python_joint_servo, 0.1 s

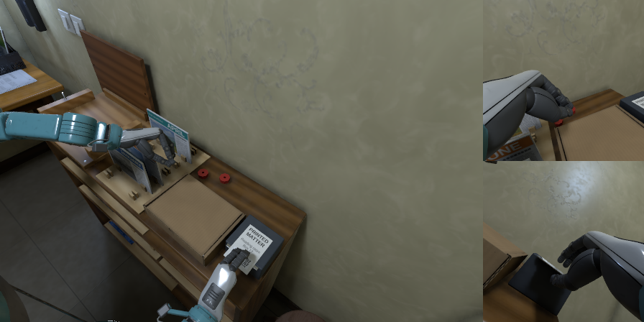R joints 49 51 -94 98 -67 -58 134, 543 -213 81, 81 19 -55, 55 8 83, 28, tips 15 26 125, 21 68 125, 4 69 125. L joints 55 41 -60 111 24 -52 86, 562 85 194, 27 -56 -78, -96 -12 -24, 0, tips 14 -40 125, 21 -49 125, 5 -50 125. Torso joints 362. Base. Camera 350 -372 700, 51 47 -72, 72 -70 6
right.servo_j([0.856, 0.885, -1.641, 1.706, -1.174, -1.017, 2.343])
right.gripper.move(0.028)
right.move_thumb(0.015, 0.026, 0.125)
right.move_index(0.021, 0.068, 0.125)
right.move_middle(0.004, 0.069, 0.125)
left.servo_j([0.953, 0.711, -1.047, 1.933, 0.411, -0.899, 1.493])
left.gripper.move(0.000)
left.move_thumb(0.014, -0.040, 0.125)
left.move_index(0.021, -0.049, 0.125)
left.move_middle(0.005, -0.050, 0.125)
torso.move(0.362)
base.move(0.000, 0.000, 0.000)

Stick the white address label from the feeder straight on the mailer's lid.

right.servo_j([0.856, 0.885, -1.641, 1.708, -1.173, -1.018, 2.342])
right.gripper.move(0.027)
right.move_thumb(0.015, 0.027, 0.125)
right.move_index(0.021, 0.067, 0.125)
right.move_middle(0.004, 0.068, 0.126)
left.move_thumb(0.014, -0.044, 0.123)
left.move_index(0.022, -0.051, 0.125)
left.move_middle(0.004, -0.049, 0.125)
